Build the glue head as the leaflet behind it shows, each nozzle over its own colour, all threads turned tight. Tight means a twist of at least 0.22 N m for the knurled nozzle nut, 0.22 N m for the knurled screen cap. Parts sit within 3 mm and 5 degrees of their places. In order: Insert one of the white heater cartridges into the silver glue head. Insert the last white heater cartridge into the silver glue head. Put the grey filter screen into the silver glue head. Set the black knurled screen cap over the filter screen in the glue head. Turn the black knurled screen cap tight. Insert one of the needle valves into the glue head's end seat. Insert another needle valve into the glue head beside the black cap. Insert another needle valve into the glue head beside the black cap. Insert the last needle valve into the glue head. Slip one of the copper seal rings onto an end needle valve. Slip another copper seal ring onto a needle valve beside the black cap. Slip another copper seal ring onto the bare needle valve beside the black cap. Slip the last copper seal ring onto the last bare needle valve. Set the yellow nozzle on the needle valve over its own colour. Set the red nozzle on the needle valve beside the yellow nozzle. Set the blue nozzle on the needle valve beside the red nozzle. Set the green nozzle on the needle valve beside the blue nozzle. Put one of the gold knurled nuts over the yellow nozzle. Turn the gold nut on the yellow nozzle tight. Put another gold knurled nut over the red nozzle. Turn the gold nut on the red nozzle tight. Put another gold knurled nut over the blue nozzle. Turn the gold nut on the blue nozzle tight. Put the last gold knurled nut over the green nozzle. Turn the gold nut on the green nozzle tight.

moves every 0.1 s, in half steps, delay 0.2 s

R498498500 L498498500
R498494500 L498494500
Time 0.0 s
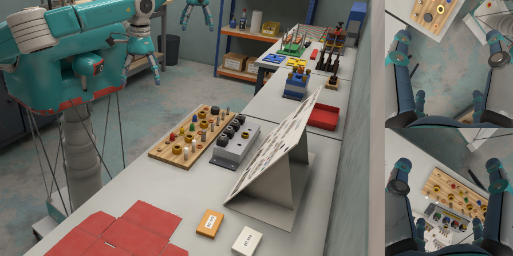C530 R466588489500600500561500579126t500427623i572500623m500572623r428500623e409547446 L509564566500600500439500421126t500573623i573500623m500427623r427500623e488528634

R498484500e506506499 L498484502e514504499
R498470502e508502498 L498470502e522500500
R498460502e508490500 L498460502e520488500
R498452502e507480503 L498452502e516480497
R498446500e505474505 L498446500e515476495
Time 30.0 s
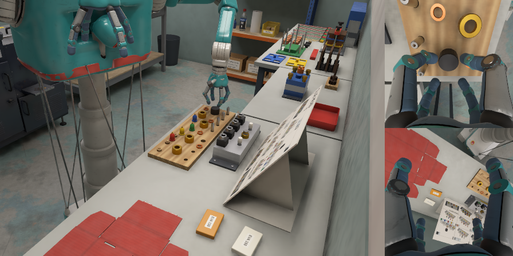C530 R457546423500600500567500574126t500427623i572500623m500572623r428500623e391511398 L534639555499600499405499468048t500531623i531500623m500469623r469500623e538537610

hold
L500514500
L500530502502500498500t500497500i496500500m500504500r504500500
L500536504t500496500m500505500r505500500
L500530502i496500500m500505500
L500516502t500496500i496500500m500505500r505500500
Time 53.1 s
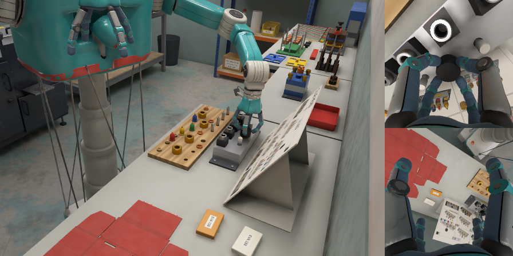C530 R457546423500600500567500574126t500427623i572500623m500572623r428500623e391512398 L558637496500600500531500595035t500523624i525500623m500475624r475500623e542560563

L498496502500574500500
L498496502500608500500
L498496500500620498500t500489495i483500493m500518492r517500492
L498496502500622498500t500487494i481500492m500520491r519500491
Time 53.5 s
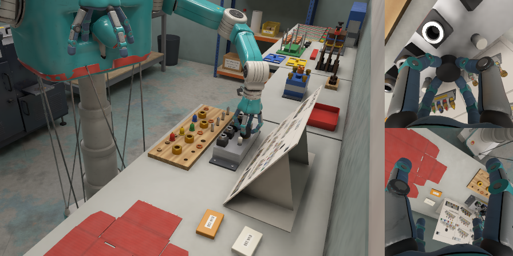C530 R457546423500600500567500574126t500427623i572500623m500572623r428500623e391512398 L558637496500600500554500584033t500522622i523500622m500476623r477500623e542560562

L498498502500622500500t500486494i480500491m500521490r520500490
L498498502500622500500t500485493i479500490m500522489r522500489e502486496
L498496502500622500500
L498496502500622498500
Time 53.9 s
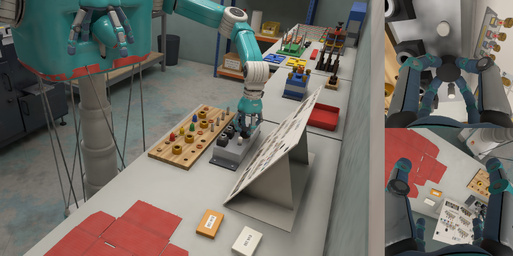C530 R457546423500600500567500574126t500427623i572500623m500572623r428500623e391512398 L558637495500600500599500512033t500522622i523500622m500476623r477500622e543558562

L498496502500622498500
L498496502500622500500
L498496502500620500500
L498496502500622498500
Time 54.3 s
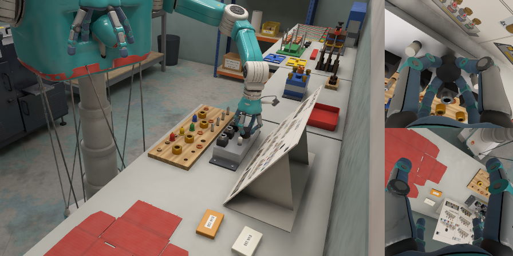C530 R457546423500600500567500574126t500427623i572500623m500572623r428500623e391511398 L558637495500600500571500429032t500522622i523500622m500477622r477500622e543556561

L498496504500622498500
L498496502500622500500
L500496502500622500500
L500496502500622500500
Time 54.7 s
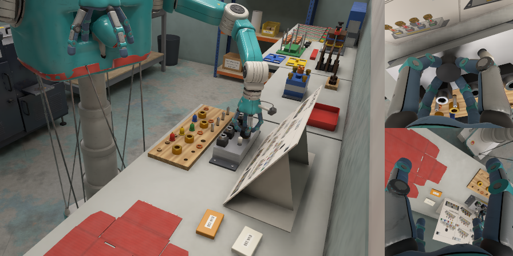C530 R457546423500600500567500574126t500427623i572500623m500572623r428500623e391511398 L558637495500600500489500401032t500522623i523500622m500477622r478500622e543555561

L500496502500620500500
L500496502500620500500
L500496502498622500500
L500496502498622498500
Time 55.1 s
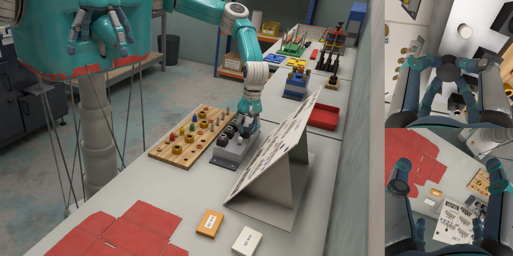C530 R457546423500600500567500574126t500427623i572500623m500572623r428500623e391511398 L558637495500600500410500456032t500522622i523500622m500477622r478500622e543554560

L500496502500622498500
L500496502500622498500t500492497i489500496m500511496r511500496
L500496502500622500500t500501500i499500500m500501500r500500501
L500496502500596500500t500502500i501500500m500499500r499500500
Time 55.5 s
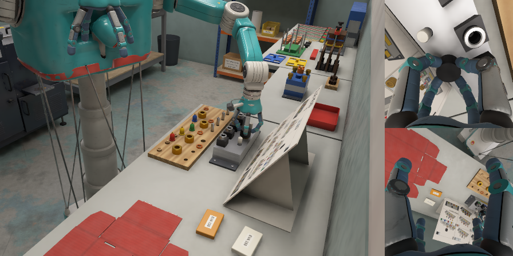C530 R457546423500600500567500574126t500427623i572500623m500572623r428500623e391511398 L558637496500600500409500542032t500522623i523500622m500477622r478500622e544553560

L498496500500548500500t500503500i502500500m500498500r497500500
Lm500498499
hold
L498498502m500499500
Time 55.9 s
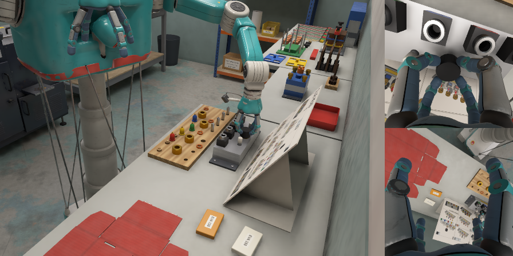C530 R457546423500600500567500574126t500427623i572500623m500572623r428500623e391511398 L558637496500600500445500583038t500525623i526500623m500474623r475500623e544553560

L498498502500474500500t500501500i501500500r498500500
L498498502500430500500m500499501
L498496500500398500500t500502500i501500500
L498496500500386500500i501500500r499500500
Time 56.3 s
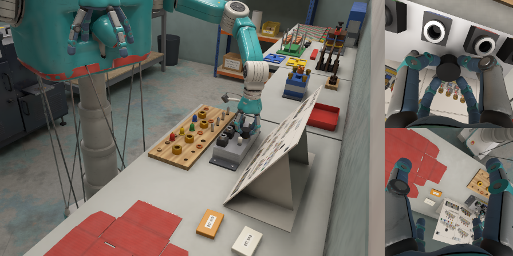C530 R457546423500600500567500574126t500427623i572500623m500572623r428500623e391511398 L558637496500600500434500575040t500526623i526500623m500473622r474500623e544553560

L498498500500384500500
L500498500500386500500e500498498
L500496502500386500500
L498496502500384500500
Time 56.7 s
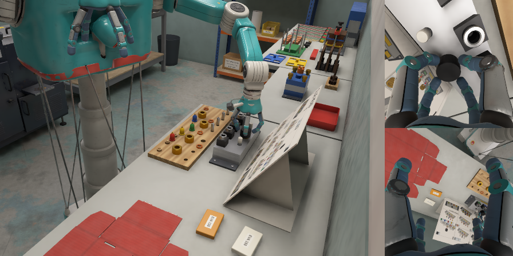C530 R457546423500600500567500574126t500427623i572500623m500572623r428500623e391511398 L558637496500600500400500502042t500528623i527500623m500472623r472500623e544554560

L498498502500384500500
L498498500498386500500
L498498500498386500500
L500498502500384500500
